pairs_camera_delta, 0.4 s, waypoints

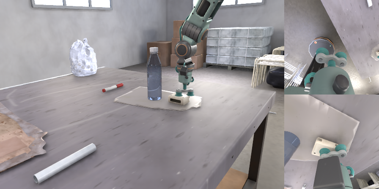R 175 5 889, 4 95 30, 100 -4 0, 40. L 125 -133 276, 3 95 31, -9 -31 95, 40. Camera 317, -3 -95 -31

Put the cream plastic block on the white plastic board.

R: position x=+7 y=-32 z=-18 rotation rx=+0.0 ry=+0.0 rz=-0.1 | L: position x=+0 y=+0 z=+1
